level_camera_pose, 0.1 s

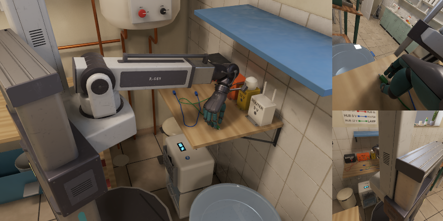R 209 700 873, 9 99 -10, -70 0 -71, 24, tips 15 28 122, 21 67 123, 4 67 123, -13 68 119, -28 69 108. Base. Camera 722, -1 58 81, 100 2 0
R552675468509599490430500429024t500500500i500500500m500500500r500500500l500500500 B500500500

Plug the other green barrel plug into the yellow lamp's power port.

R552677469510599490429500429024m500499500
